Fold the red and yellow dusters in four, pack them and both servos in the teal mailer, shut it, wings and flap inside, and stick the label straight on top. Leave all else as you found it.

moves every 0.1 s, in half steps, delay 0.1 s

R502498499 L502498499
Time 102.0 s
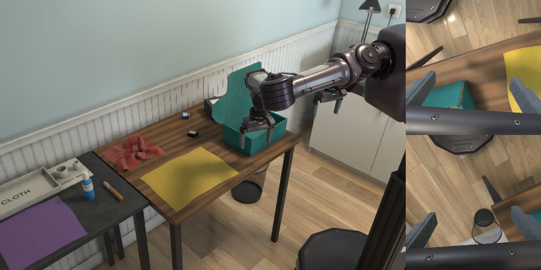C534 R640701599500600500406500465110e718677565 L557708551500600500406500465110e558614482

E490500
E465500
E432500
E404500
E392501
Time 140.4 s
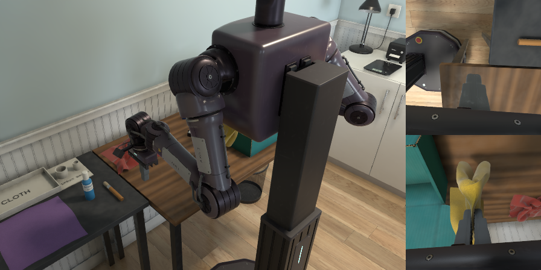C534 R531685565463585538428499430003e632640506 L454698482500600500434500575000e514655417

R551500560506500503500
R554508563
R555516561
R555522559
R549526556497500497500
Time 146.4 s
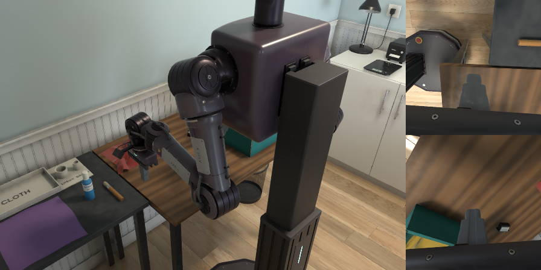C534 R521698553480596521403478505000e610655514 L454698482500600500434500575000e514655416

hold
R503500497
hold
hold
hold
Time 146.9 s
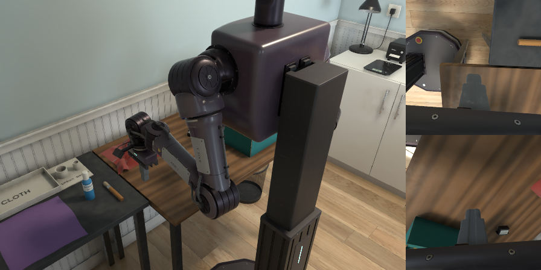C534 R518698549479596521403477510000e610655518 L454698482500600500434500575000e514655416

hold
R501500501
hold
R503500500
hold
R501500499
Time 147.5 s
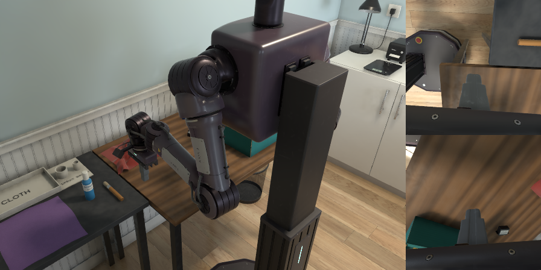C534 R518698550479596521403477510000e610655518 L454698482500600500434500575000e514655416

hold
R478508507500506503500 L488508519504500504500
R439522520499518507500 L464524557510500509500
R411532532498526511500 L445534583513500512500
R402536535496528513500 L442536590515498514500
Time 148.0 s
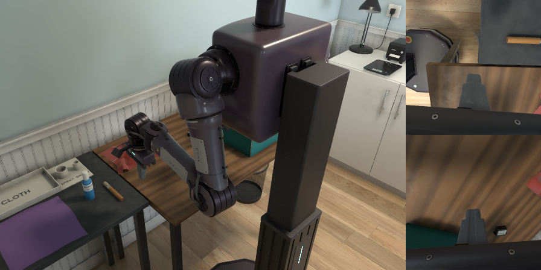C534 R509702552478595522405474519000e607656526 L449702490496600504434494575000e512657420

R404536534496528513500 L443536589516498512500
R405532530498528514500e429492565 L444534587516500512500
R406532528498528514500e425490556 L444532584516500515500
R406532531498528514500 L444532584516498515500
R404534531498528514500 L444534587516498515500e475498569
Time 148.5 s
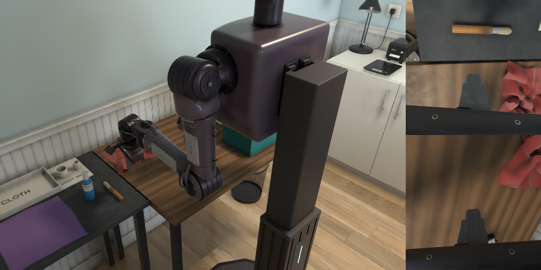C534 R483712562474593526417465544000e587655545 L433712515484597518435476572000e504660438

R402534530498528514500 L443534589516498515500e472494572
R404532531498528514500 L443532589516498515500e466492569
R405532530498528514500e400486482 L444532587516498515500e460488567
R427524520498522511500 L459524565512500511500e467486551
R468508506 L481508529506500505500
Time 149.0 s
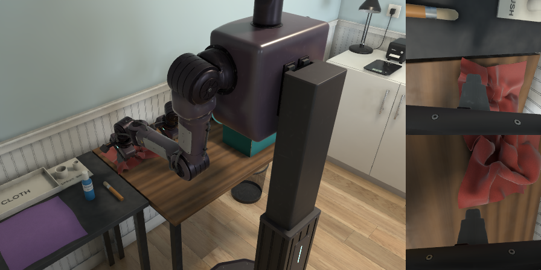C534 R456722571471591531436458565000e562651546 L417722540472591530438459567000e495659456

hold
hold
hold
hold
hold
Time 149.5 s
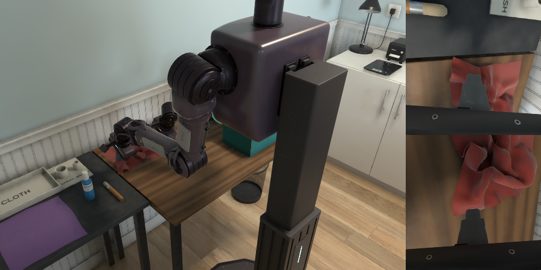C534 R454722572471590532439457566000e558650545 L416722541471590532439457566000e494658459

R497500500 L497500500
hold
hold
hold
L503498500
R501504499 L503502500
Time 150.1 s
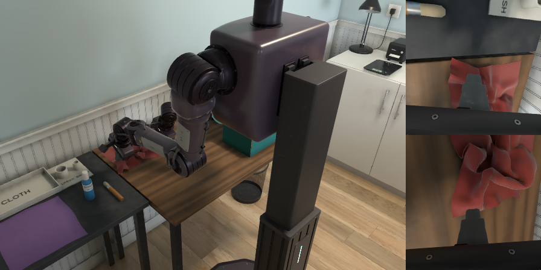C534 R454723572471590532439457566000e557650545 L415723542471590532439457566000e493658459

R501524499 L503524500
R501544499 L503546500
R503554500 L503554500
R503552500 L501550499
R503538497 L501536499
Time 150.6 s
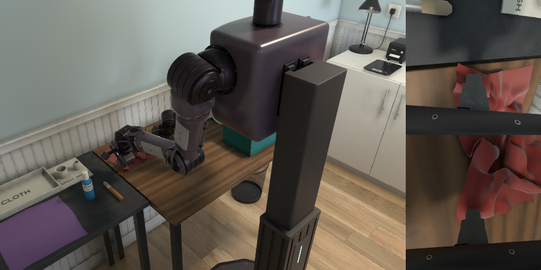C534 R454733572471590532438457566000e554649543 L416733542471590532439457566000e492657461

R507522495 L507524495
R529510489 L526510480
R556508478 L551506462e545514468
R571508473 L563506455e556514462
R571508473e567516507 L565506456
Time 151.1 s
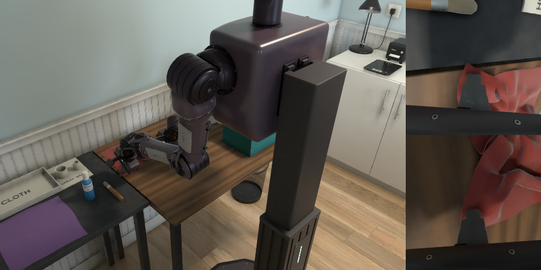C534 R460736568470590532439456566000e558652542 L422737537470590532439456566000e496658458

R568508476e563512509 L562506459
R566508476e561510504 L559506459
R568508473e561508502 L560506455
R570508472e561504502 L563506455
R570508472e558500502 L562506456
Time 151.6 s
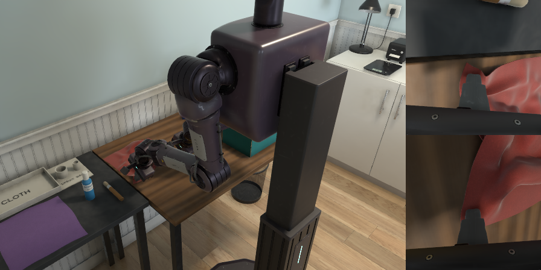C534 R477736562470590532439456566000e577655544 L437737526470590532439456566000e510660446

R568508473e558502493 L562506456e526494442
R568508473e557502485 L560506455e521492438
R570508472 L557506452e530488449
R570508472 L555506452e536484457
R570508472 L555506452e536482457
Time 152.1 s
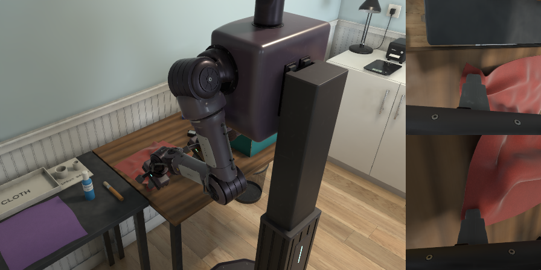C534 R494736555469590532439456566000e593655543 L453737515470590532439456566000e520657431

R571508470 L553506451e536480457
R571508470 L549506450e535478459
R571508467 L549506450
R569508466 L549506450
R571508467 L549506447
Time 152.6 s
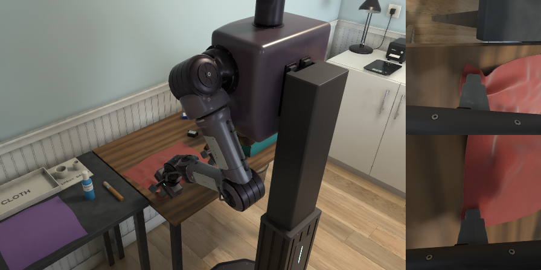C534 R511737547469590532439456566000e607650545 L466737503470590532439456566000e530651420

R571508467 L549506447
R571508467e534478507 L550506448e531466466
R567504469e532478510 L546504453
R544488481 L530488470
R518470492 L512468487
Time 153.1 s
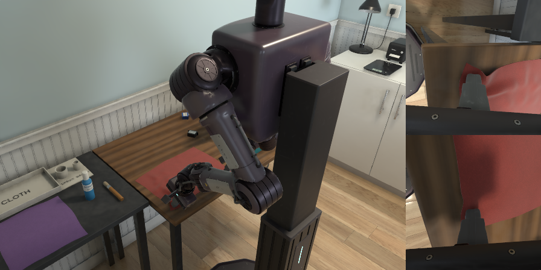C534 R528736540470590532439456566000e617645547 L478736490470590532439456566000e537643409

R501456499 L500454497
R499454499499500499540 L497456500499500499540
R492458506491500492540 L492460506493500493540
R484462512485500486540 L485462511485498486540
R481464515484498482540 L482464516482498484540
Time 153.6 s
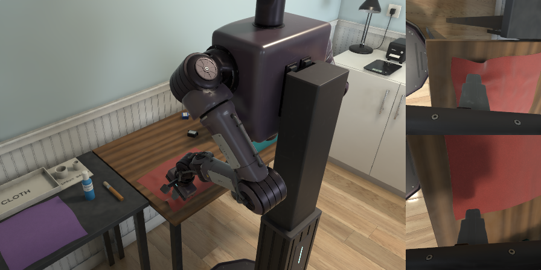C534 R528725541474592528437462568000e622641548 L477725490474592528437462568000e539640406

R482464516484498482540 L482466516482498484540
R485464516482498484538 L484464515484498482540
R488464516482498484500 L482464513482500481537
R488464519484500482500 L482464513481500482500
R484460520484500479500 L481462515481498482500
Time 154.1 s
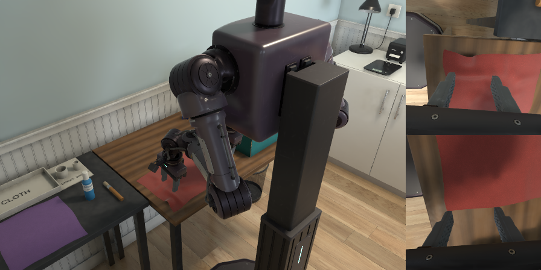C534 R524715545488599511432484571060e617652519 L473715496489599512432484571059e521652413

R482458519481498480500 L478460515479498481500
R486470512487498488500 L483472509485498486500
R495488506496498496500
R504496501 L506496497499500499500
hold
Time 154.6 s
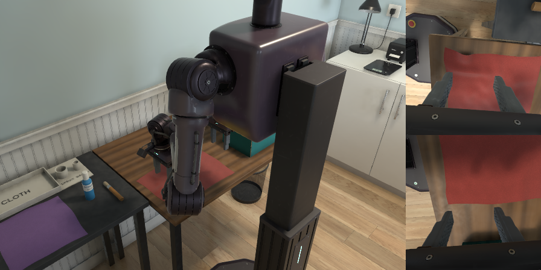C534 R520709549500600500430500571060e593658499 L469708498500600500430500571061e494657418

hold
hold
R496500502 L499500501
R497498500
hold
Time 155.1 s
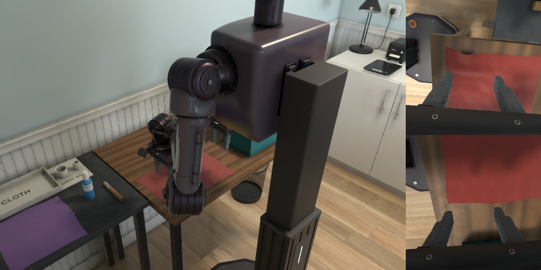C534 R520708549500600500430500571060e593658500 L469708498500600500430500571061e494657418

hold
hold
hold
R500500500
Le508500500
Le521500498
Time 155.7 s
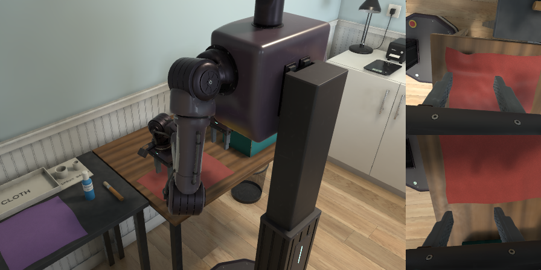C534 R520708549500600500430500571060e593658500 L469708498500600500430500572061e494657418

Le525500496
R500502500 L503502500e527500497
R485530513 L491530519e534508525
R463564531 L479566543e537514561
R452582540500498500500 L474582558500498500500
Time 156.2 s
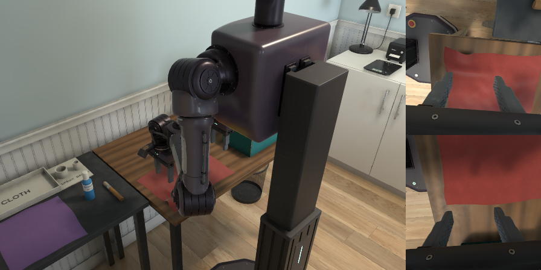C534 R519711550500600500430500571060e592659502 L468711500500600500430500572061e501658419

R454584542 L474582558
R469578528 L483578539
R486570512 L492570517
R497554500 L500554503
R500536497 L501536499
